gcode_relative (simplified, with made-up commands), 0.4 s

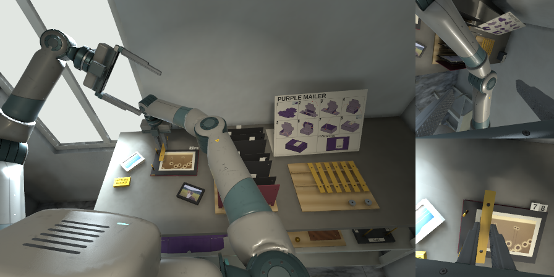R 752 41 88, 0 0 -100, -16 -99 0, 20. L 598 -3 513, -25 -80 -54, 35 -60 72, 127. Base. Camera 19 -142 907, 67 -3 -74, -12 -99 -6

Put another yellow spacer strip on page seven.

T1 G91 G1 X-19.4 Y38.6 Z-10.4 A0.0 B-0.4 C0.5 S0.0
T2 G91 G1 X-0.1 Y0.4 Z0.0
